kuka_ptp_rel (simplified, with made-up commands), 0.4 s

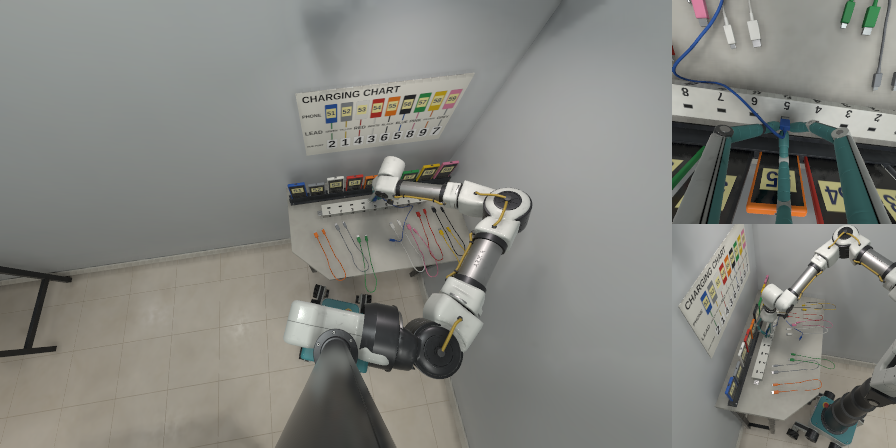R joints 97 29 -120 105 81 -56 -10, 591 -63 64, 13 8 -99, 2 100 8, 8, tips 0 -13 199, 10 10 200, -4 2 197. Torso joints 449. Base. Camera 36 5 1098, 35 7 -93, 20 -98 0

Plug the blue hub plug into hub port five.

PTP_REL {A1 -0.37, A2 -0.19, A3 -0.03, A4 -0.51, A5 -0.12, A6 0.18, A7 -0.18}
GRIP(0.0)
